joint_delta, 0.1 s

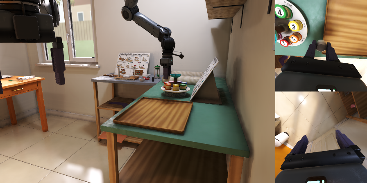R joints 6 2 21 93 -2 -99 -20, 442 -400 306, 0 0 -100, 0 100 0, 94. L joints -48 15 25 101 -44 -48 -130, 80 423 164, 0 0 -100, 36 -93 0, 35. Torso joints 777. Base. Camera 834 -465 374, -74 62 -26, 65 76 -2

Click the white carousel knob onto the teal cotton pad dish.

R500500500499500501500500 L497531566476422537526490 B500500500
